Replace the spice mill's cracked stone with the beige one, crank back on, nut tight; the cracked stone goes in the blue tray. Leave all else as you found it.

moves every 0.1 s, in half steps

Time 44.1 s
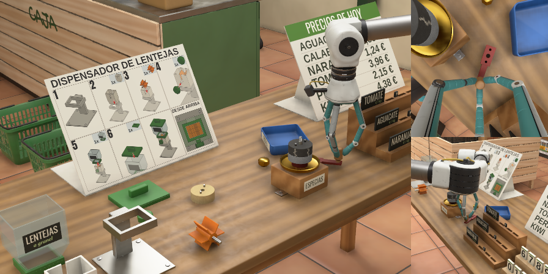C525 R577690638500600500552500585015t500487698i513508699m489507699e665607649

R501512497
hold
hold
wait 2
Rt500514495i480487491m519489492
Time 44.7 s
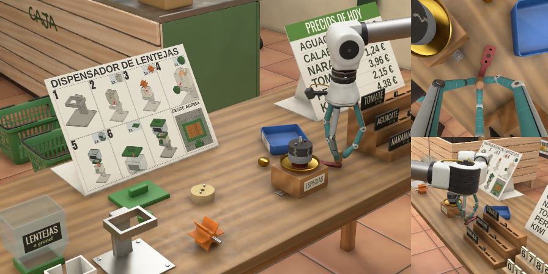C525 R577692638500600500552500585015t500487698i513508699m489507699e665608649

R498496496t500499500i500500501m500500501
R498494496i501500500m499500500
R499490498t500499500i501501500m499501500
R501474497t500499500i501501499m499501499
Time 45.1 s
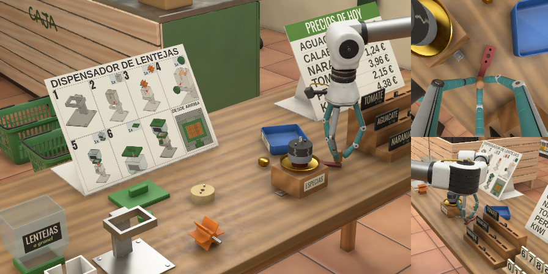C525 R577691638500600500552500585020t500484698i516510700m487508700e665608649

R501456497500502500500t500498499i502501499m498501499
R498432496500506500500t500491500i507503499m491505499
R493416494500510500500t500485501i511506500m487507500
R485394485500516500500t500482502i514508501m484509501
